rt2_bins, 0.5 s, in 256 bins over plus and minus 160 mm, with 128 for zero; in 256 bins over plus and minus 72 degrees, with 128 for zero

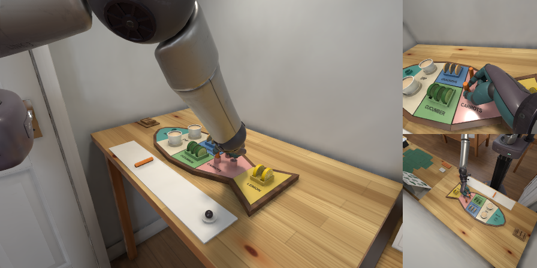R 612 -28 67, 0 68 -74, 100 0 -1, 3, tips 16 34 124, 16 60 125, 7 44 68, -10 41 61, -21 40 55. Base. Camera 165 -492 413, 57 71 -40, 77 -64 -2

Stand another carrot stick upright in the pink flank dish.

0 128 128 131 128 128 128 233 128 121 129 127 134 129 128 128 128 128 128 128 128 128 128 128 128 128
